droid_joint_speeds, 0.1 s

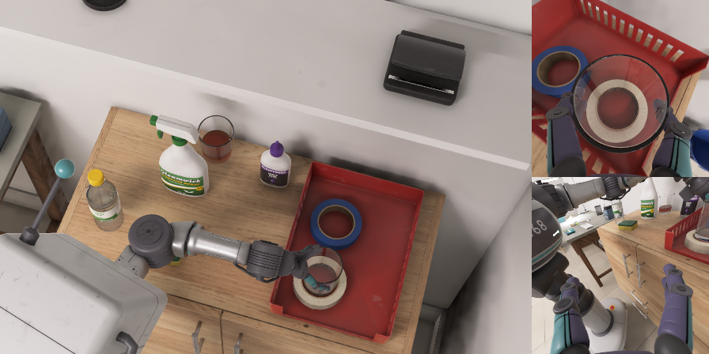R joints 132 46 24 103 22 -64 -24, 302 -108 126, -20 93 -30, 98 17 -12, 83, tips 0 -50 96, 8 49 97, -8 49 97. L joints 89 35 98 82 63 61 -53, 514 124 102, 67 -18 -72, -26 -96 0, 71, tips 0 41 97, 8 -42 97, -8 -40 98. Torso joints 215. Camera 73 -366 1791, 23 38 -89, 88 -48 2

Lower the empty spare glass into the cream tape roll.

[0.00, 0.00, 0.00, 0.00, 0.00, 0.00, 0.00, 0.00, 0.000, 0.000, 0.000, 0.000, 0.000, 0.000, 0.000, 0.000, 0.000, -0.05, 0.01, -0.03, 0.02, -0.04, -0.05, 0.03, 0.33, 0.000, 0.000, 0.000, 0.000, 0.000, 0.000, 0.000, 0.011, 0.000, 0.000]
